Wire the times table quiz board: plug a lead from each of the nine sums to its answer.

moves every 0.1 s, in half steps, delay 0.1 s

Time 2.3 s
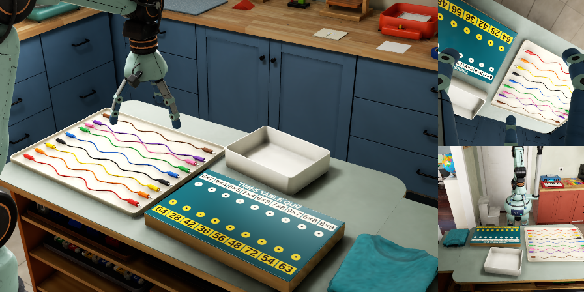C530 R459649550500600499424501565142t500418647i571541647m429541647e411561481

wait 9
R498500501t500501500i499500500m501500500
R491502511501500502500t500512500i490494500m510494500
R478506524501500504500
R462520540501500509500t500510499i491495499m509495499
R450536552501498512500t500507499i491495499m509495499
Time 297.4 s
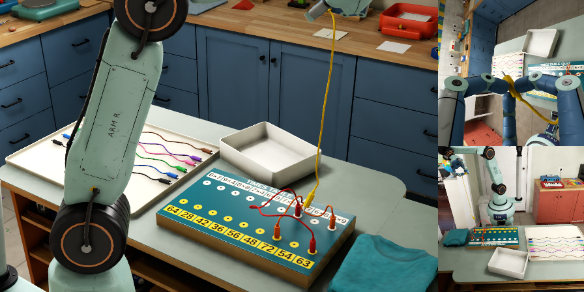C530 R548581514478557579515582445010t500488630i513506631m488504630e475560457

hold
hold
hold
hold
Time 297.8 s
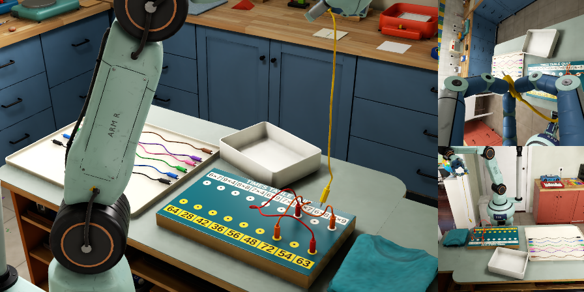C530 R548581514478557579515582445010t500488630i513506631m488504630e475560457

hold
hold
hold
hold
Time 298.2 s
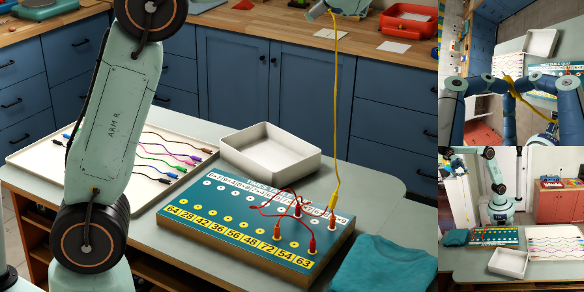C530 R548581514478557579515582445010t500488630i513506631m488504630e475560457

hold
hold
hold
hold
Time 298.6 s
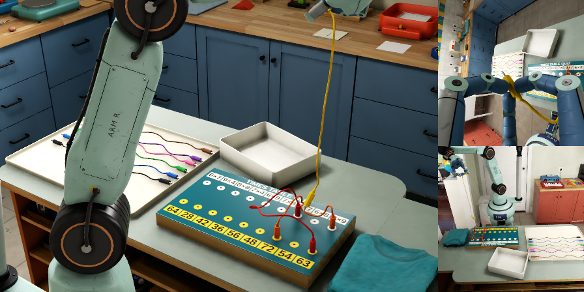C530 R548581514478557579515582445010t500488630i513506631m488504630e475560457

hold
hold
hold
hold
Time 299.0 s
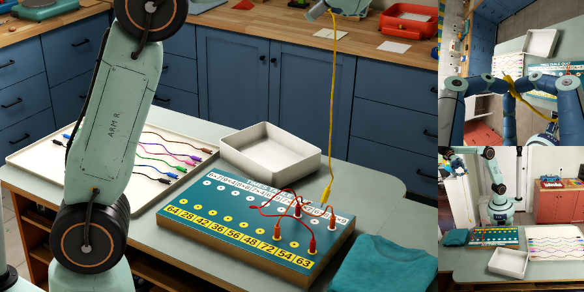C530 R548581514478557579515582445010t500488630i513506631m488504630e475560457

hold
hold
hold
hold
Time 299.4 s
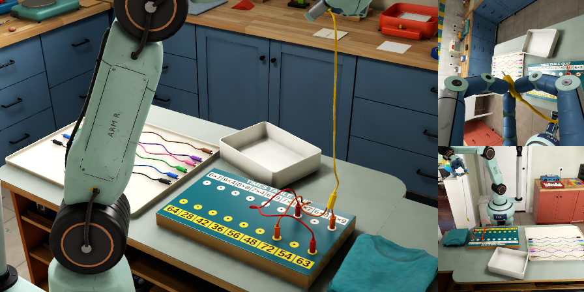C530 R548581514478557579515582445010t500488630i513506631m488504630e475560457

hold
hold
hold
hold
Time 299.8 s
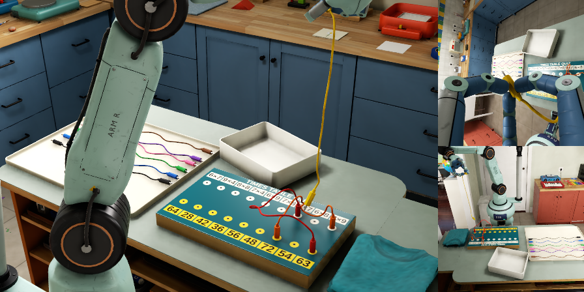C530 R548581514478557579515582445010t500488630i513506631m488504630e475560457

hold
hold
hold
hold
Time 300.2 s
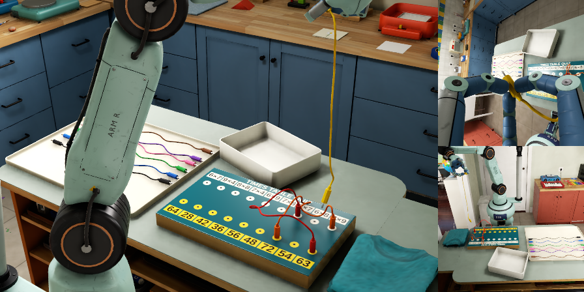C530 R548581514478557579515582445010t500488630i513506631m488504630e475560457

hold
hold
hold
Ri493497496
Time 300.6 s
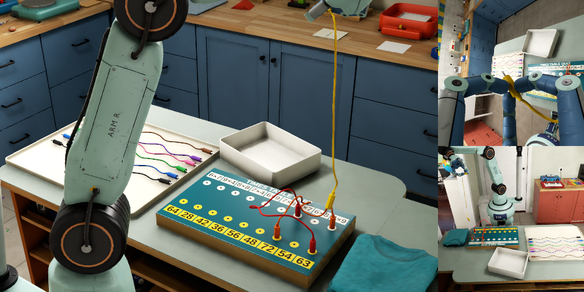C530 R548581514478557579515582445010t500488630i513506631m488504630e475560457

hold
hold
Ri493498496
hold
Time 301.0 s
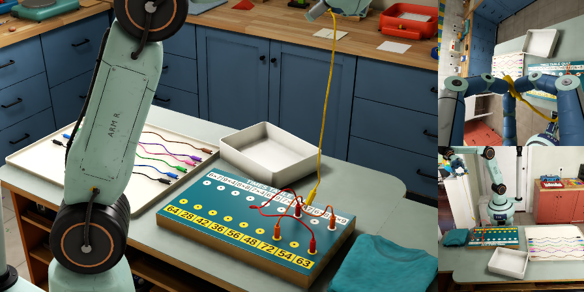C530 R548581514478557579515582445010t500488630i513506631m488504630e475560457

hold
hold
hold
hold
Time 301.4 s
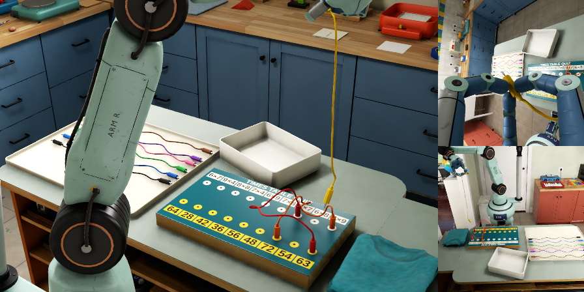C530 R548581514478557579515582445010t500488630i513506631m488504630e475560457

hold
Rm507499495
hold
hold
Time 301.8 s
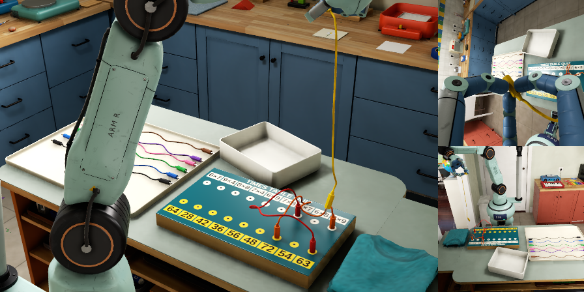C530 R548581514478557579515582445010t500488630i513506631m488504630e475560457

hold
hold
hold
hold
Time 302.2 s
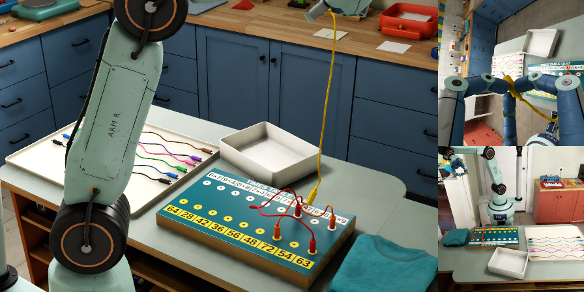C530 R548581514478557579515582445010t500488630i513506631m488504630e475560457

Rm507498495
hold
Ri493499496
hold
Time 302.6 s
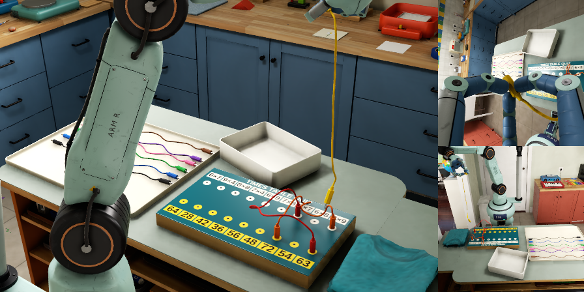C530 R548581514478557579515582445010t500488630i513506631m488504630e475560457

hold
hold
R495500503
R489500509
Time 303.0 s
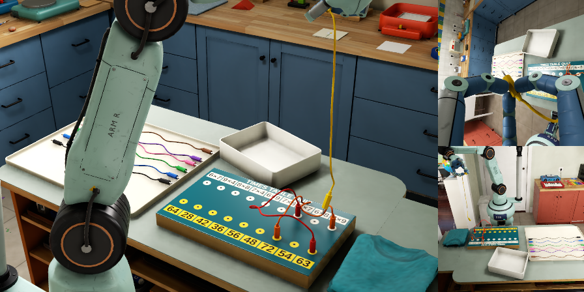C530 R548581514478557579515582445010t500488630i513506631m488504630e475560457

R483500514
R477500520
R470502524
R463500527
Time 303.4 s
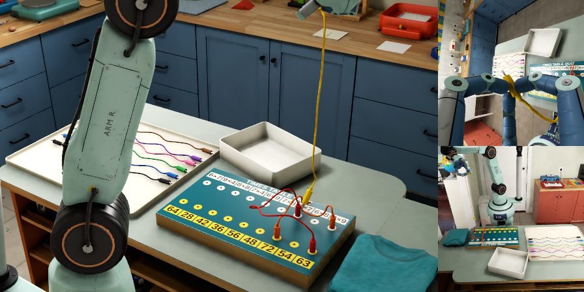C530 R543581518478557579515582445010t500488630i513506631m488504630e471559458

R457500533m507499495
R451500540t500501499i494498496
R446502543
R439502547
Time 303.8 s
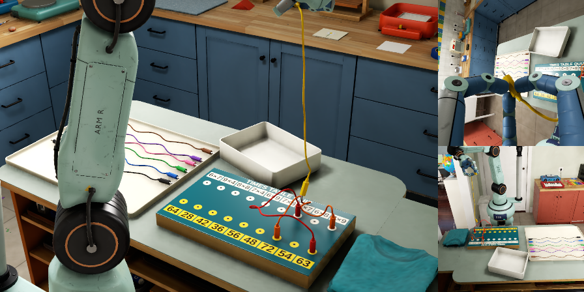C530 R533582526478557579515582445010t500488630i513506631m488504630e463557458

R433502553i493497495m508499495
R427504558502500499500i492497495
R423508563m509499494
R421510564
